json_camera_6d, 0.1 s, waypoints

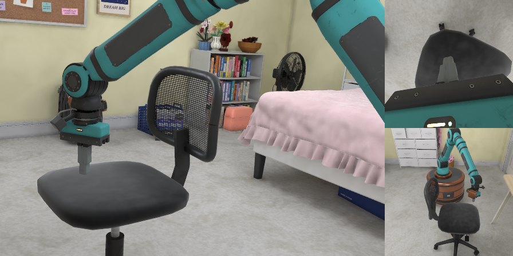R -269 102 1030, -7 97 24, -95 -14 27, 0. Camera 948, 8 -97 -24
{"arm": {"position": [-0.269, 0.102, 1.030], "rotation": [-0.295, 0.209, -0.932, -0.952, -0.140, 0.270], "gripper": 0.000}}

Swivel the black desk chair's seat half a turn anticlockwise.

{"arm": {"position": [-0.284, 0.136, 1.036], "rotation": [-0.320, 0.197, -0.927, -0.944, -0.149, 0.294], "gripper": 0.000}}
